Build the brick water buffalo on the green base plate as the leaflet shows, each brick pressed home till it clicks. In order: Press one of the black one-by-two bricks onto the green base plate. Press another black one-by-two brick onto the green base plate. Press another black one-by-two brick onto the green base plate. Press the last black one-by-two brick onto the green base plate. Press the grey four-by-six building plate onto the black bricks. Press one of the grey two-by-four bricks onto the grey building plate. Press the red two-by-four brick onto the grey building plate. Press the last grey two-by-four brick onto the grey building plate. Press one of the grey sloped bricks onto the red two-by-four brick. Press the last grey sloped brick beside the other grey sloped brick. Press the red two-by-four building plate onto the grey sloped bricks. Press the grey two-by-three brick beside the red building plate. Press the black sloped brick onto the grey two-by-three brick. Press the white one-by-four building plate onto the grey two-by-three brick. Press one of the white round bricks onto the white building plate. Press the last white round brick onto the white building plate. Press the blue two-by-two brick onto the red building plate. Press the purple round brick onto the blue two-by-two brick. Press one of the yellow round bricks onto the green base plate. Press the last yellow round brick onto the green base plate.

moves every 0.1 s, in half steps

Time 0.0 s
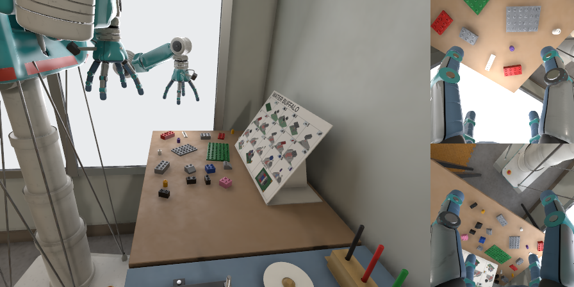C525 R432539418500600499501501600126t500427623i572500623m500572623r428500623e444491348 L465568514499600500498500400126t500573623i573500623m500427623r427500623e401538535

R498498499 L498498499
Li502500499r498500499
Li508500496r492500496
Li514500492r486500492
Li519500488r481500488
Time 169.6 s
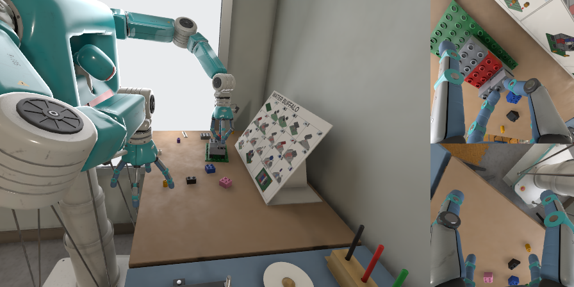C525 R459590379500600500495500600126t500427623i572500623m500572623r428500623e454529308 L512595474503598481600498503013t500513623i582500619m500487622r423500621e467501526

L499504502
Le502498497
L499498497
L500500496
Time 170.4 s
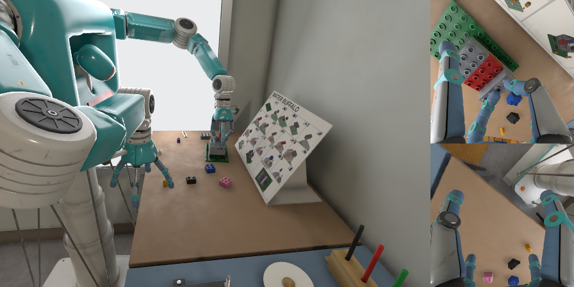C525 R459590379500600500495500600126t500427623i572500623m500572623r428500623e454529308 L512597474503598481600498503013t500513623i582500619m500487622r423500621e467502525

L498500499t500490495m500513493
L498498499t500489494m500515492r501500500
Lt500488493m500517490
hold
hold
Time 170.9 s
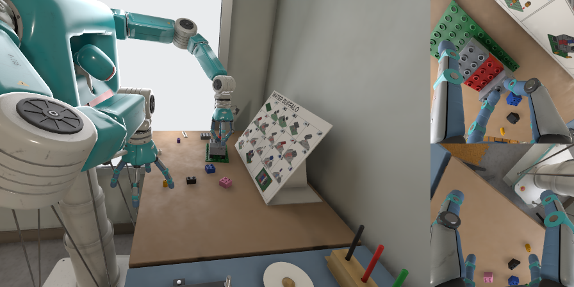C525 R459590379500600500495500600126t500427623i572500623m500572623r428500623e454529308 L512597474503598481600498503013t500513623i582500619m500487622r425500622e467502525

Lt500489494i504500498m500515492r498500499
L499496502t500496497m500507496r492500496
L499494502t500504500i508500494m500498500r484500491
Lt500506500i511500491m500494501
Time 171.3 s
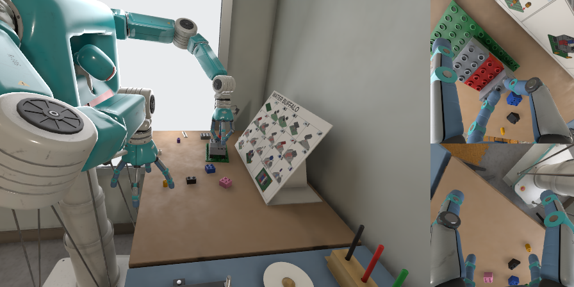C525 R459590379500600500495500600126t500427623i572500623m500572623r428500623e454529308 L512597474503598481600498503013t500514622i586500617m500487622r418500618e467502525

L498492499t500507501i510500492m500493502r489500493
L498492499t500504501i507500494r492500494
L499488502m500498501
L499484502502500501500r497500497
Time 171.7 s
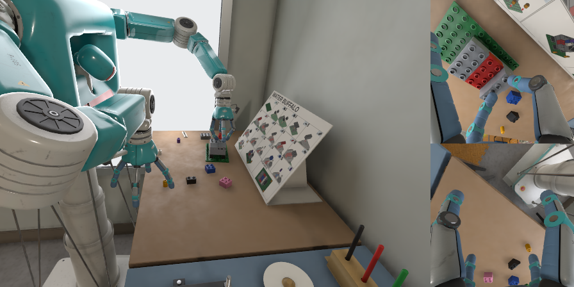C525 R459590379500600500495500600126t500427623i572500623m500572623r428500623e454529308 L512596474503598481600498503026t500520623i596500609m500481623r405500610e467501525

L498486495511500501500
L501492487520502502500
L500498484525502505500
L500498484523500504500e518494443
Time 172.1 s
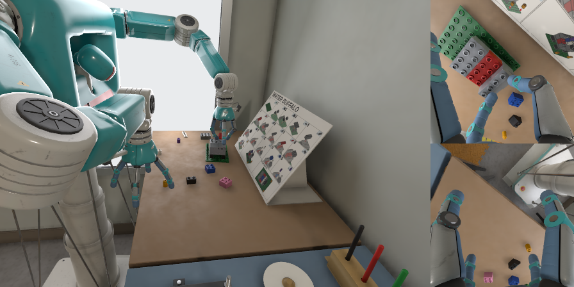C525 R459590379500600500495500600126t500427623i572500623m500572623r428500623e454529308 L512594472500600496600500502026t500520623i596500608m500481624r404500608e470499518

L500498491515500502500e511492460
hold
hold
hold
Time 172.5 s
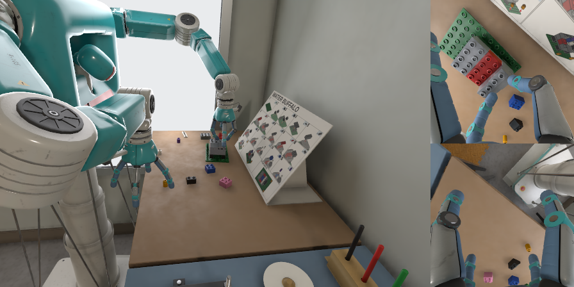C525 R459590379500600500495500600126t500427623i572500623m500572623r428500623e454529308 L513594472500600500600500502026t500520623i596500608m500481624r404500608e471498513

hold
L498496499
Lt500495500m500506500
hold
Lt500495500m500506500
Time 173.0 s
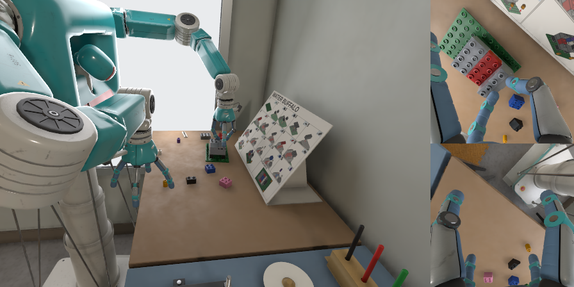C525 R459590379500600500495500600126t500427623i572500623m500572623r428500623e454529308 L512594472500600500600500502017t500516623i596500608m500485624r404500608e471498513

Lt500495500m500506500
Lt500495500m500506500
Lt500495500m500507499
Lt500495500m500507499
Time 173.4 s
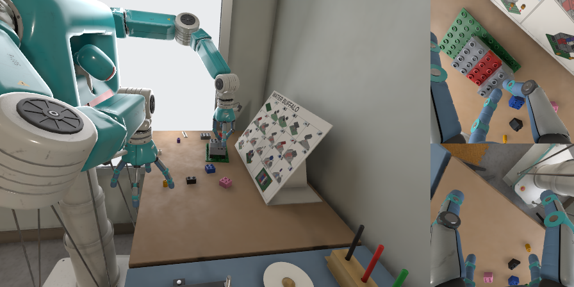C525 R459590379500600500495500600126t500427623i572500623m500572623r428500623e454529308 L513594472500600500600500502005t500510623i596500608m500492624r404500608e471498513

Lt500495500m500506499
Lt500495500
Lt500497498m500505497
L497504501t500487491i497500503m500520487r503500502
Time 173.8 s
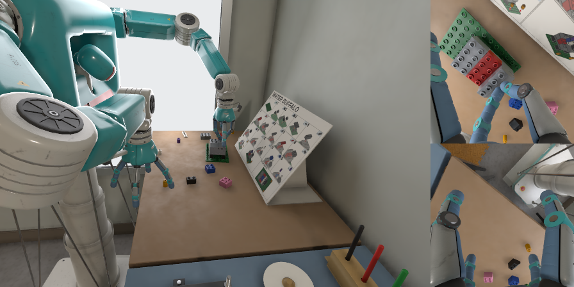C525 R459590379500600500495500600126t500427623i572500623m500572623r428500623e454529308 L513594472500600500600500502000t500506624i596500608m500495623r404500608e471498513

L497516501t500483488i495500504m500525482r505500504
L498524499t500490495i495500504m500514492r505500504
L498524499t500498499i495500504m500504498r505500504
L498520499i495500504m500503498r505500504
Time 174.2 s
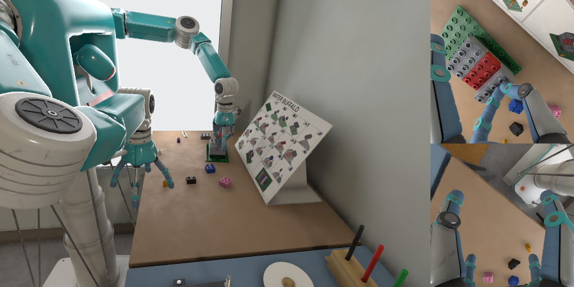C525 R459590379500600500495500600126t500427623i572500623m500572623r428500623e454529308 L512598471500600500600500502000t500505622i591500613m500497622r410500613e471501513

L498526503t500487491i495500504m500519486r504500503
L498528503t500477482i495500504m500532470r504500503
L496528503t500473475i495500503m500538459r506500504
L496522503t500473476i497500502m500538460
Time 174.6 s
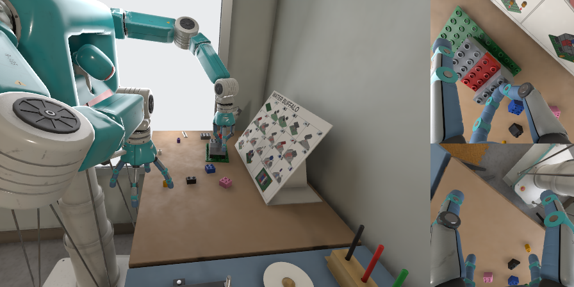C525 R458590379500600500495500600126t500427623i572500623m500572623r428500623e454529308 L513598471501600500600499502000t500503621i585500618m500497621r415500617e471502512

L495510502t500473477m500538461r506500503
L495494502i497500502r506500503
L495476502r506500503
L496470503i498500501m500537459
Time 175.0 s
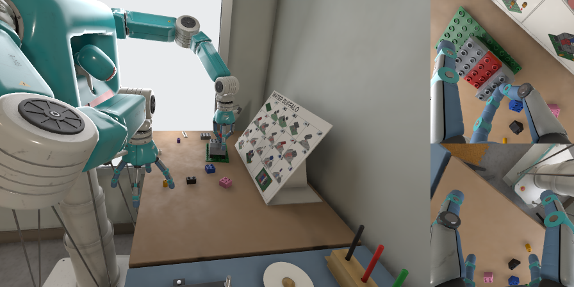C525 R459590379500600500495500600126t500427623i572500623m500572623r428500623e454529308 L513596472500600500600500502000t500503621i582500619m500497622r422500620e471500513

L497480501t500473476r504500502
Li499500500m500538458
Li498500501
Li497500501
Li497500501
